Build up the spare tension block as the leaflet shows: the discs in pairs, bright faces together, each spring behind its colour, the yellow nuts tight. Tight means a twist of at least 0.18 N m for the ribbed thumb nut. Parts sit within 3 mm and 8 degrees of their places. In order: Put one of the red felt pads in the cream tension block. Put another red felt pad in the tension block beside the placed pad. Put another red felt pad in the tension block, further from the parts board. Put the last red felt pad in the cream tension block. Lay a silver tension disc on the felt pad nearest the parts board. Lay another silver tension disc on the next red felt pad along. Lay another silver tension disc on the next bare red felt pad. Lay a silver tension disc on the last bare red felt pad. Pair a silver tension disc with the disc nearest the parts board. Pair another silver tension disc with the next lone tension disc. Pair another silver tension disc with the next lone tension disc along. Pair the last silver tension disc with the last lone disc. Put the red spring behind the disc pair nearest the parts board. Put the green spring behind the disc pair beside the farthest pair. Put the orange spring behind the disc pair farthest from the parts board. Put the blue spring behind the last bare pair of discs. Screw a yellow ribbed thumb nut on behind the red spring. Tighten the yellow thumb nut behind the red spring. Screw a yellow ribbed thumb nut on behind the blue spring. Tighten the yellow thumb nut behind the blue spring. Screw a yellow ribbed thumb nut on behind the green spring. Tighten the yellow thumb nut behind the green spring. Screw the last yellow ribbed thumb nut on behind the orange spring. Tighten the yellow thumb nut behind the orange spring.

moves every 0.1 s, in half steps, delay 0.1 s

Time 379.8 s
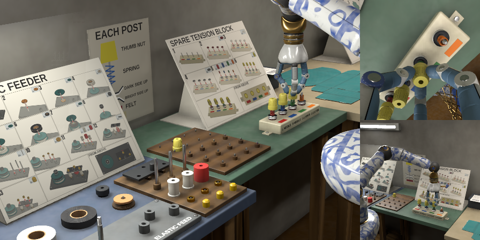C519 R579625665500600500578500437018t500484645i516509646m486509646e563539590

R502500502502610500500
R502500502500602500500e484526498
R502500500500562500500
R500500500500522498500
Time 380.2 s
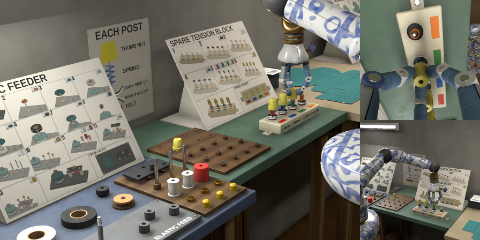C519 R579625666499600500511500401018t500484645i516509646m486509646e559544589

Ri480489488
hold
Rt500510495i485492492m513493493
R502498500500502500500t500504499i495497498m505497498
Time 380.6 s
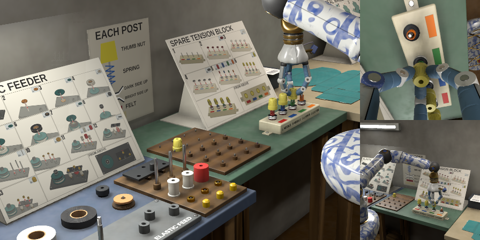C519 R579625666500600500510500400018t500484645i516509646m486509646e559545589

R502498500500504500500t500499500i501500500m499500500
R502498500500500500500t500499500i501500500m499501500
R502498500500486500500t500498500i501501500m499501500
R502498500500448500500t500498499i502501499m499501499
